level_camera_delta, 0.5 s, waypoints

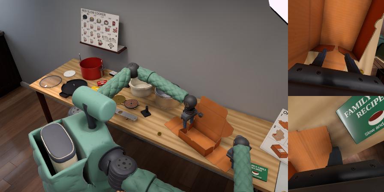R 528 1277 905, 0 100 0, 64 0 -77, 0. L 283 1204 1209, 2 100 1, -77 3 -64, 58. Base. Camera 1289, -1 62 79, 100 2 0

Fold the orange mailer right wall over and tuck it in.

R494481508500500500500 L499515502499500502503 B500500500
